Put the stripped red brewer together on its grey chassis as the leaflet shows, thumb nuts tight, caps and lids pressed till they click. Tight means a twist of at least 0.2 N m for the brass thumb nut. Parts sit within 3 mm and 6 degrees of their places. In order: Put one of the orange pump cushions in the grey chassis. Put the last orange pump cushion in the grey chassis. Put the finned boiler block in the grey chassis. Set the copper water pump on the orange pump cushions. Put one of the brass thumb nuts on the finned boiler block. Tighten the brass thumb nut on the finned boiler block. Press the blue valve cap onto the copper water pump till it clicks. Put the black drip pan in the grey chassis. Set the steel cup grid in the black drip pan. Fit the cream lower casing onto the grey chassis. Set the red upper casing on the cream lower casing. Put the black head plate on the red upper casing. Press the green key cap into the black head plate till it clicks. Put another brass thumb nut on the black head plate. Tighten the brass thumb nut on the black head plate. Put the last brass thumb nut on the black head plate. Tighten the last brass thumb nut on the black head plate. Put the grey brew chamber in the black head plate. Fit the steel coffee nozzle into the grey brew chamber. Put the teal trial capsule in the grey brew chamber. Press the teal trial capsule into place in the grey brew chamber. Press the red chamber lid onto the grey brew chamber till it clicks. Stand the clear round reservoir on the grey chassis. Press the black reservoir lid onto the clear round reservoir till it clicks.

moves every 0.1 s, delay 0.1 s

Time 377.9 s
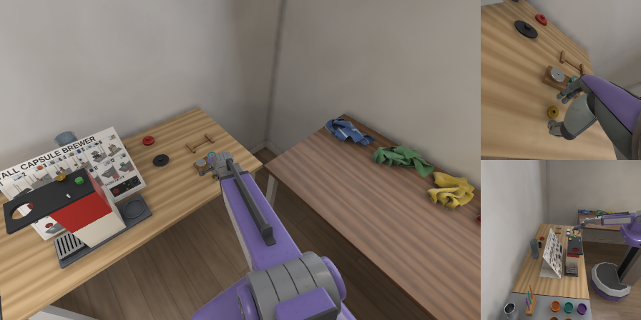C549 R472719417500600500462500593043t515518622i523577623m506576623r491531579l482532570e493660370

R500508500t500505500i500489500m500489500
R500505500t500506500i500494500m500495500
Rt500508500i500495499m500496500
Rt500503499m500497499r500500499
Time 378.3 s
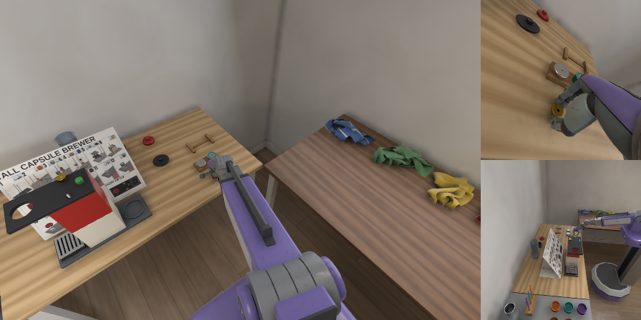C549 R472723417500600500462500593023t515526622i524564623m506564623r491531579l482532570e493664371

Rt501512496i499493499m500493497r500499496l501500497
Rt502520491i498489497m499488494l502499496
Rt503521492i498488497r500499496
Rt502523491i498486496m499487495r500499496l502499496
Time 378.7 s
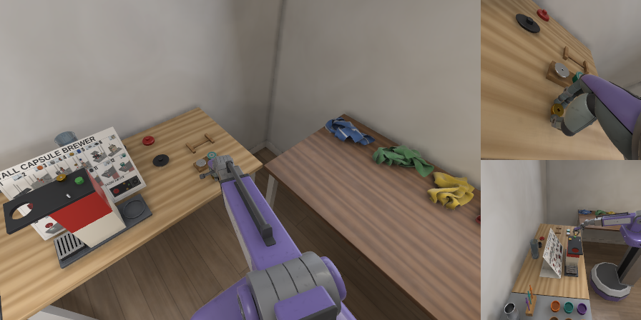C549 R472723417500600500462500593019t515528622i524562623m506562622r491531576l482532568e493664371

Rr500499496l501499496
Rr500499496l501499496
Rr500499496l501500496
Ri498488497r500499496l501500497
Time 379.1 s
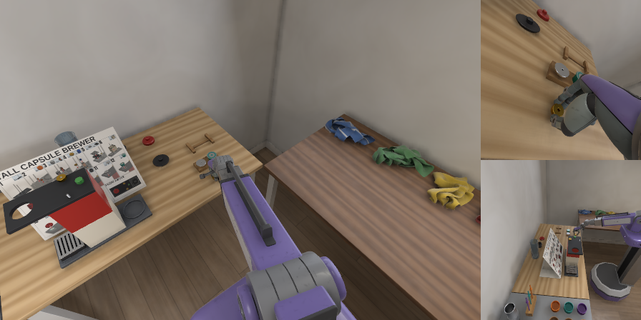C549 R472724417500600500462500593018t516528621i524561623m506561623r491529572l483530562e493664371

Rr500499496l501500497
Rr500499496l500500498
R500498499t501520493i498490497m500490496r500500496
R498489499t501516495i498492498m500492497r500500496l500501499
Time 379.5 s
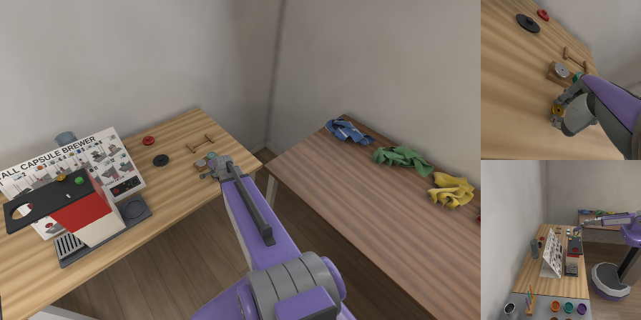C549 R472723417500600500462500593018t515528622i524561623m506561623r492528568l484530558e493664371

R494478498500498500500
R482470496500494500500
R470469492500491501500r500501498
R462467489500490501500
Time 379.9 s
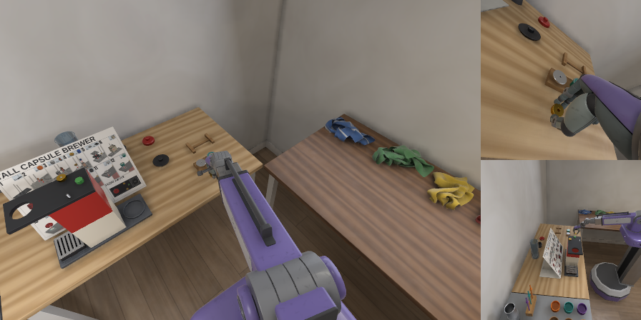C549 R468716416500600499459501591019t515528622i523562623m506562623r492528565l483531557e491658370

R459466488500489500500t501519494i499490498m500490496r500501498
R459466486500488500500t501521492i499488497m500489495
R460466485500488501500t501523491m500488494
R460466483500488501500i498489497m499488495
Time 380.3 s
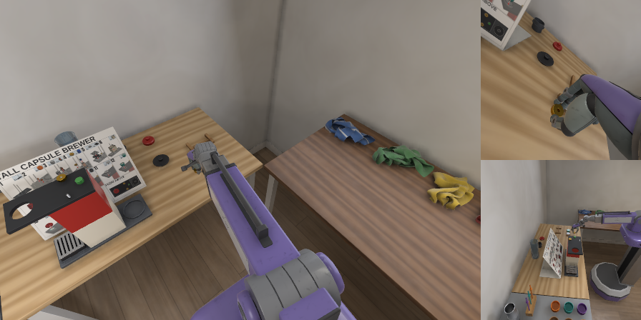C549 R451702411501600500445500583018t515528622i524561623m506561623r492529565l483531556e480646368

R461466482500488501500
R462467481499488501500t503524491
R462466480499488501500
R462466479500488501500
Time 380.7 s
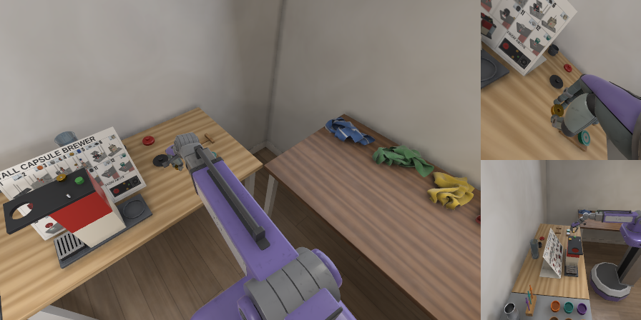C549 R434688404500600500431500573018t514528622i524561623m505561623r492529564l483531556e469635365

R463466478500489501500
R464466477499489501500
R464466475499488500500
R466466474500488500500
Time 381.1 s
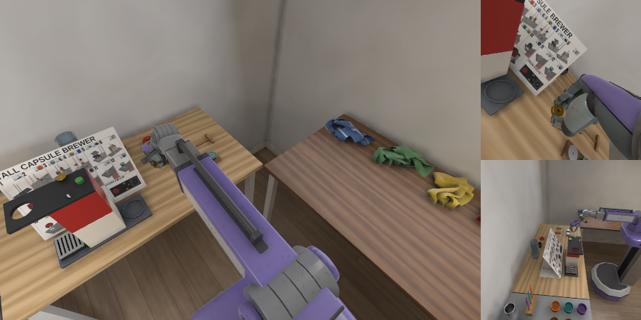C549 R418673394500600500420500560018t514528622i524561623m505561623r492529564l483531556e458623361

R467466473500489501500
R467466472500489501500
R467467471499488501500
R469467470499488501500
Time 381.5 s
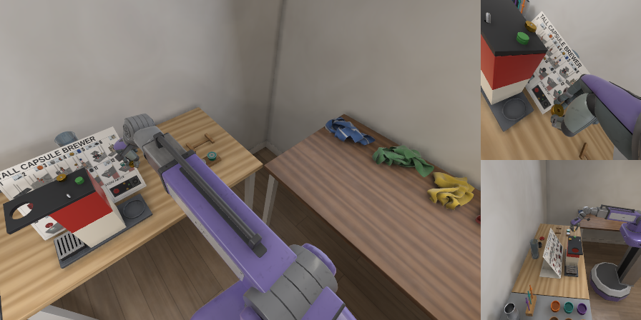C549 R403659383500600500411500546018t514528622i524561623m505561623r492529564l483531556e447612355

R470468469499488501500
R470469466499488500500
R470472465500488500500
R470476462500487501500
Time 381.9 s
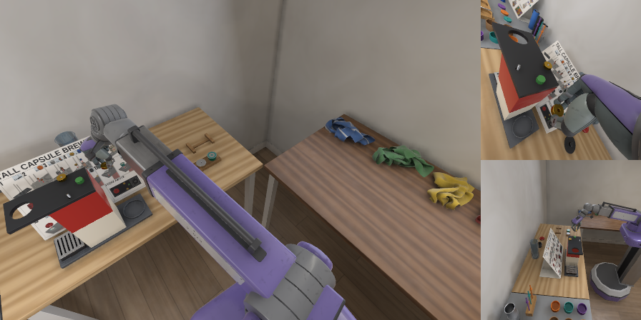C549 R388645368501600500404501527018t514528622i524561623m505561623r492529564l483531556e433598347

R471483461499487501500
R473492460499488500500
R476502464499489500500
R485511475500492501500
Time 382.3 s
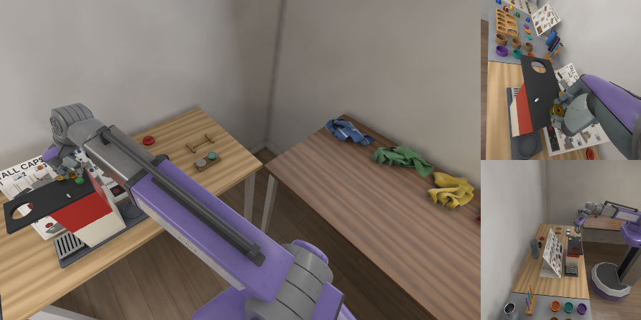C549 R376639353501600500401501511018t514528622i524561623m505561623r492529564l483531556e425594340

R493514487500496501500t504523492
R498510495
Rt503520493i498490497m501490495r500500498
Rt501516495i498492498m501493497
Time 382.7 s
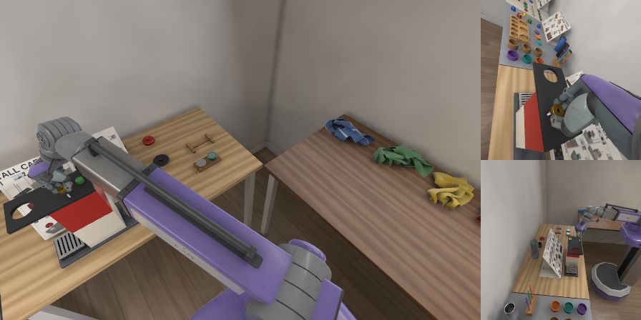C549 R372644346500600500400500504018t515528622i524561623m505561623r492529564l483531556e421599336

hold
hold
Rt501517494
R502499500
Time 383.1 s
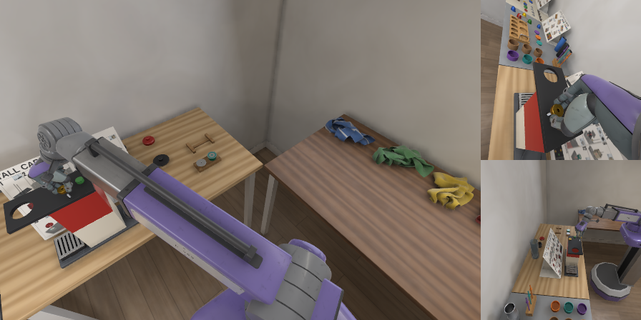C549 R372644346500600500400500504019t515527622i524561623m507561623r492529564l483531556e421599336

R503499501
hold
hold
hold
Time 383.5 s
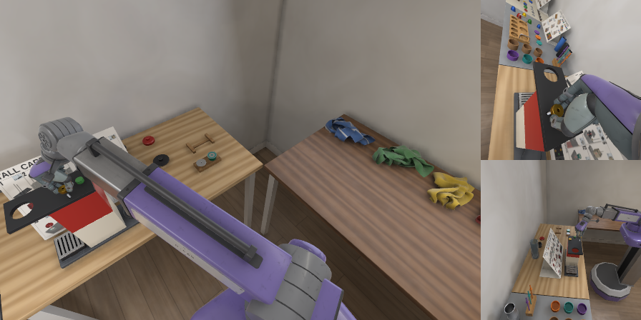C549 R372644346500600500400500504019t515527622i524561623m507561623r492529564l483531556e421599336

R500502499
R499505498
R499505498499500500500
R501503499
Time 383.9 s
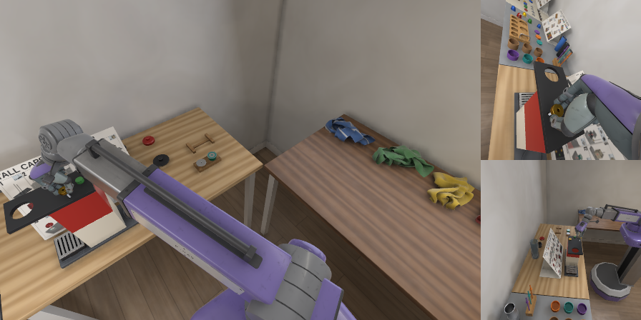C549 R371646346500600500400500504019t515527622i524561623m507561623r492529564l483531556e421600336

R502503500
R502503501
R501503500
R501502500
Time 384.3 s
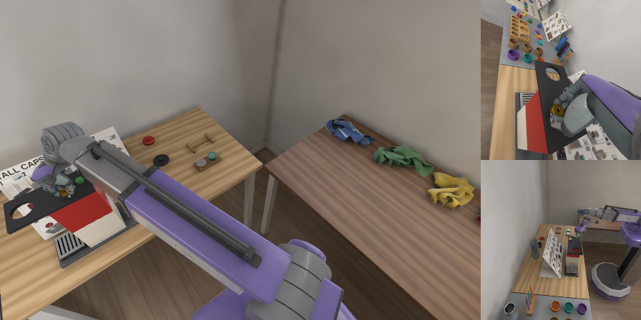C549 R371648346500600499400500504019t515527622i524561623m507561623r492529564l483531556e421602336

hold
hold
hold
R501501500
R501503500
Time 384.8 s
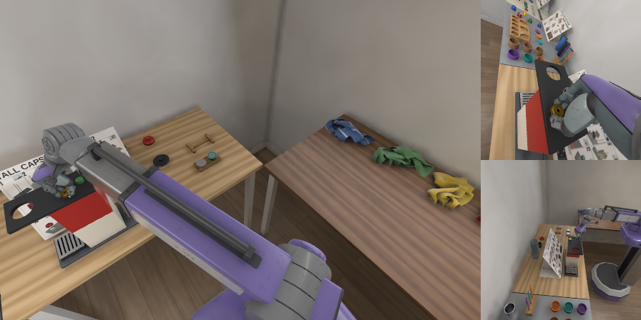C549 R371648346500600499400500504019t515527622i524561623m507561623r492529564l483531556e421602336

R502504500
R502504500
hold
R501500500
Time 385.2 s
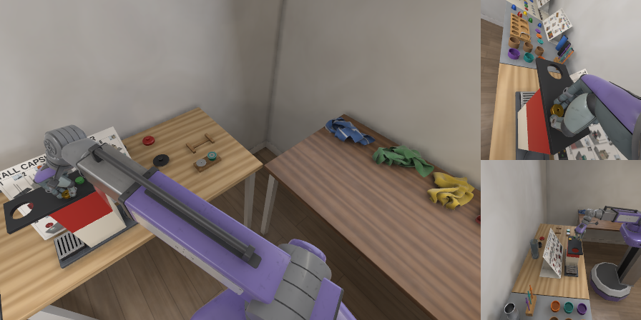C549 R371650346500600499400500504019t515527622i524561623m507561623r492529564l483531556e421604336

Rm499492497
hold
R501499500500502500500i499492498
R502499499500514500500
R503500499500529500500
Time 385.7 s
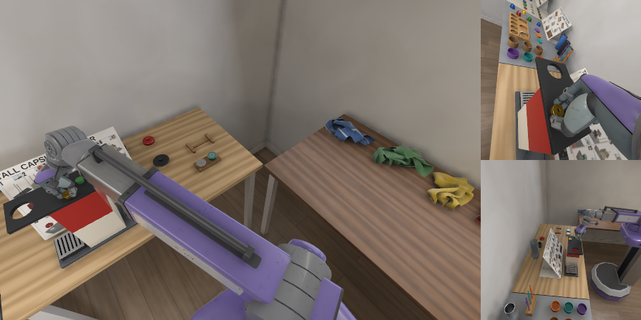C549 R371650346500600499400501508019t515527622i524561623m506561623r492529564l483531556e421604336

R503500498500542500500t502519494m500491496
R503500498500551499500t503520493i498490497m500489495
R502500498500554499500t503522492i497488497m499487494
R501500498501556499500t504522492i497487496m499485493
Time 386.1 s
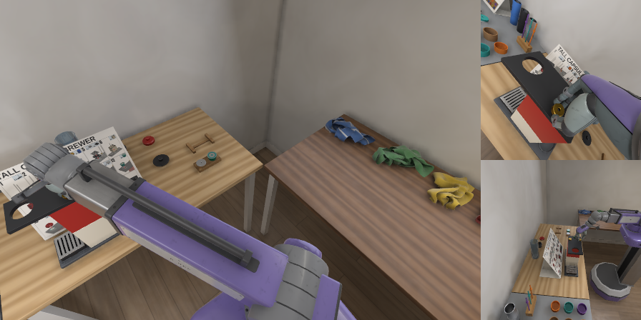C549 R372651346500600498425501566018t514529621i524562623m507563623r492529564l483531556e419604323

R501500498501556499500
R501500498500556499500i498486496
R500500498500556499500
R500500498500555499500
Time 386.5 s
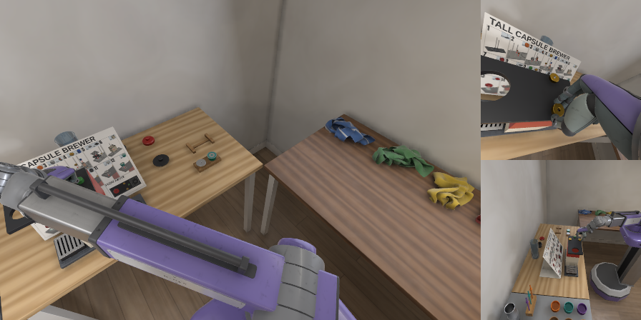C549 R372651346499600499507501600018t514529621i524562623m507563623r492529564l483531556e398604311

R500500498500555499500
R499500498500552499500
R499500498499533499500
R499500498499513499500
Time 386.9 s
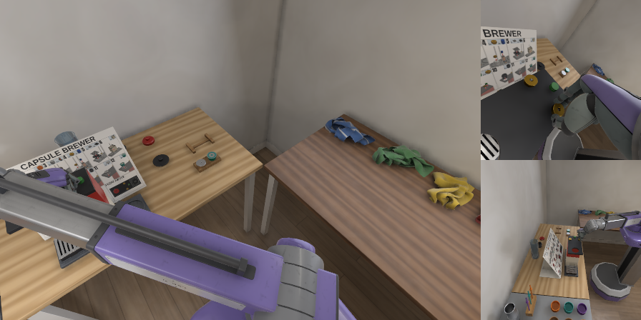C549 R372651346499600500568501574018t514530621i524562623m507564623r492529564l483531556e380603316

hold
hold
R500500498499499500500t504516495i498489497m499488495r500500499
Rt501505498i499496499m500496498
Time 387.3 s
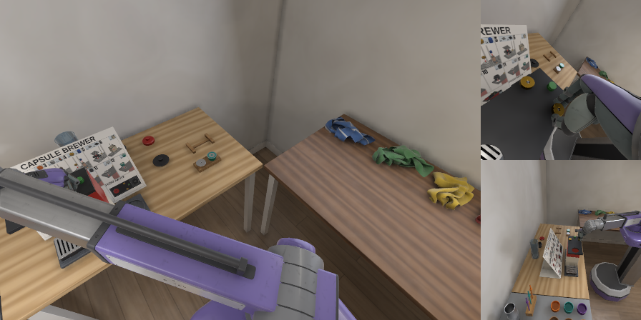C549 R372651346499600500570500572018t514530621i524562623m507564623r492529564l483531556e379603316

Rt499500500i500501500m500501500r499500500l500500499
R499500499500497500500t499499500r499500500l500500499
R500500499500485500500m500500499r500500499l500500501
R501500499499471500500t500498500i500499500m500500499r501500500l500500501
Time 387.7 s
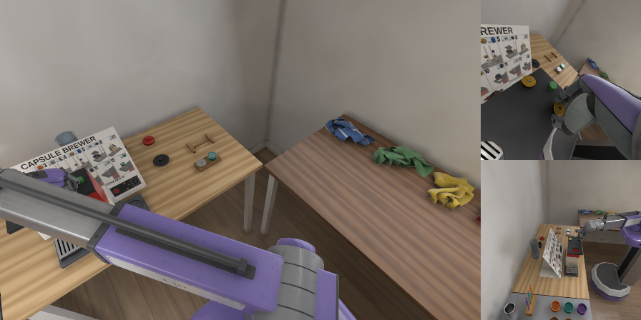C549 R371651346500600500563500578022t514529621i525565623m506567623r492529564l483531556e381604315

R501499499499459501500t500496500i500502500m500501500
R501499499500450501500t500497500i499502499m500502500
R502499499500446501500i499502499
R502499499500445501500i500501500
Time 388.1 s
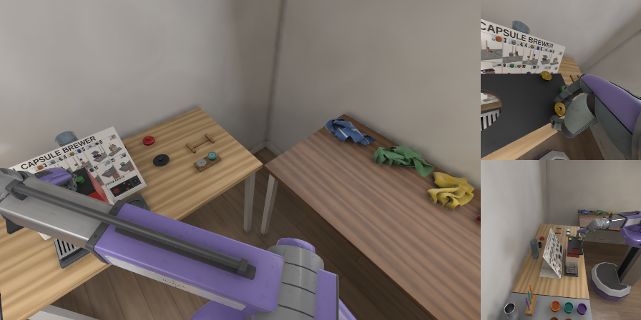C549 R372651345500600498500502600027t514526621i524567623m506569623r493529564l483531556e399604311

R502498500501446501500
R503498500501446502500
R503499501500447502500i500501500m500501500r499501506l500500506
R502499501500446501500r499501507l500500505
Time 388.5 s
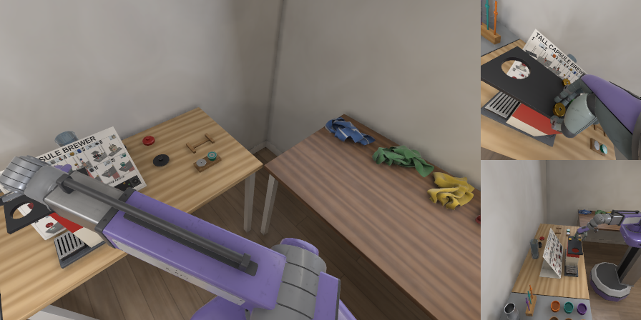C549 R372651345501600499429501571028t514526621i525568623m506569623r493529566l483531558e417604319

R502498502500445501500t501500501i499501500r499501506l500499506
R502498502499445502500r499501507l500501505
R501499501499446502500m500499500r500501503l500500505
R501499501499450502500r500501503l500500504
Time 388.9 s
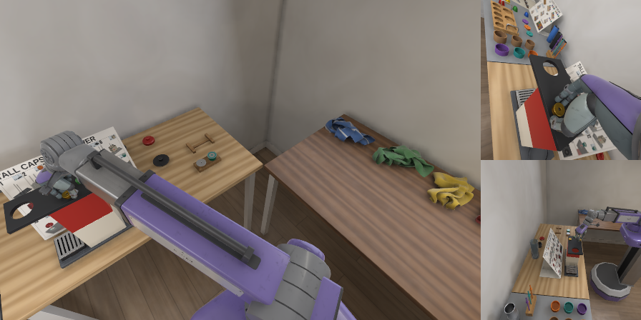C549 R372651345501600500400501509029t515526622i524569623m506570623r491530574l482531565e421604332

R501498501499467501500r500501503l500501505
Rl500502504
Rl500501502
Rl500501502
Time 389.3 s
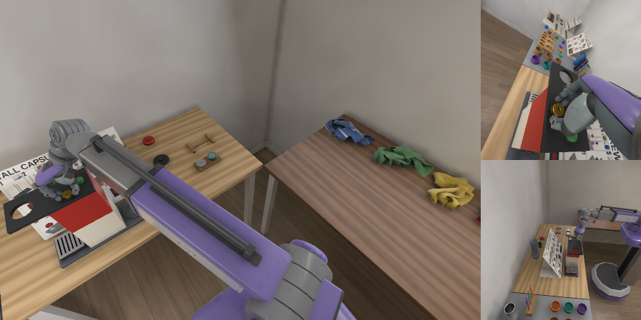C549 R372651346500600500404500471028t515526622i524569623m506569623r491531578l482532570e418604344

Rt500502500i500498500m500498500
Rt500506500i500495500m500495500
Ri500495500m500495500
Rt500502500i500497500m500499500
R501499500500503500500t501506498i500498499m500498499r500499498l500500499
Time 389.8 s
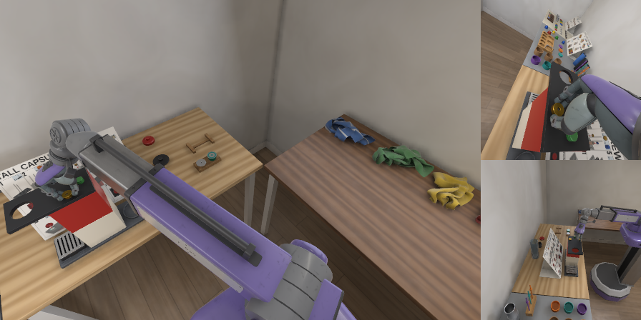C549 R372651346500600500404500471022t515528623i524565623m506566623r491532578l482532570e418604344

R501499500500514500500t501510496i499496499m500496498r500499496l501499497
R501499499500526500500t501513496i499495499m500495498l502499496
R502499499500538500500r500499496l502500496
R501499499500546500500t502513496i499495499m499494498r500499496l502500496
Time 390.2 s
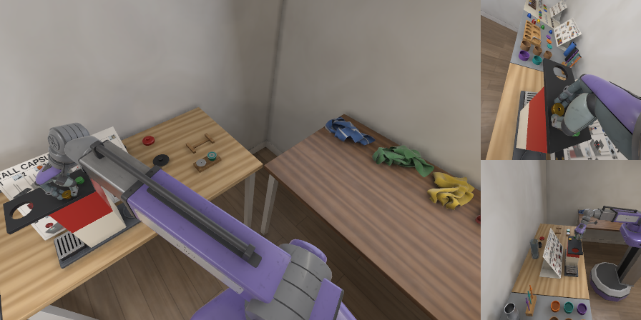C549 R372651345501600499400501497020t514529622i523564623m507565623r492531575l483531567e420604339

R501499499501550500500t503513496r500499496l501499496
R501499499501551500500r500499496l501499496
R501499499501551500500t504512497r500499496l500499496
R500499499501551500500i499494499r500499496
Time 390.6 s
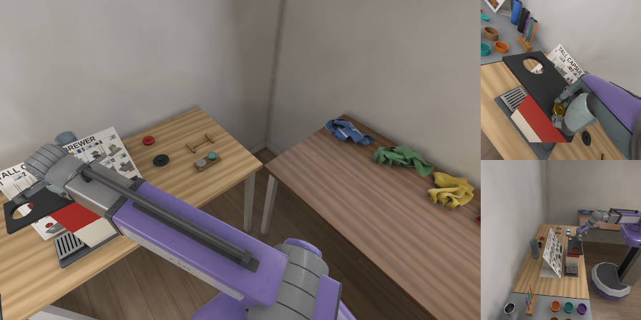C549 R372651345500600498430501571019t513530622i523565623m506565623r492529570l484530561e417604319

R500499499501550500500r500499496l500500498
R500499499501551499500r500499496l501501498
R500499499500551499500
R500499500500551499500
